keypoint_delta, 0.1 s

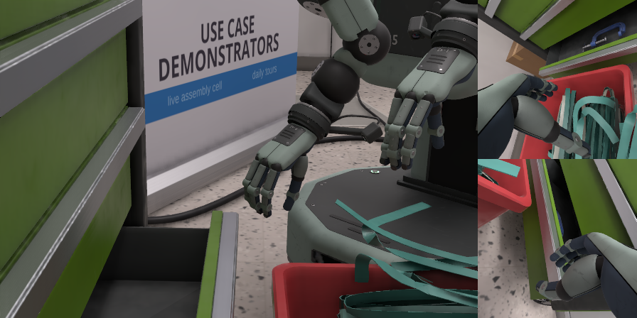R 60 369 951, -13 99 0, -73 -9 -68, 34, tips 13 16 105, 18 62 106, 3 63 105, -10 63 102. L 204 230 778, 0 100 0, 72 0 69, 81, tips 13 10 103, 18 -89 104, 3 -89 105, -11 -90 102. Camera 712, 0 30 95, 100 -1 0

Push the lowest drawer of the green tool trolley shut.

R501537500483498488506500511t500510500i500494500m500490500r500495500 L500500500
